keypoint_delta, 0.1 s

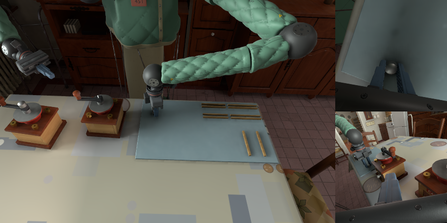R -458 531 650, 82 22 -53, -54 0 -84, 0. L -34 693 606, 0 100 0, 24 0 -97, 23. Base. Camera 716, 2 75 66, 100 -3 0

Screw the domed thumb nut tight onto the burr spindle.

R500500494524500539484501470 L495491498498500513500500489 B500500500
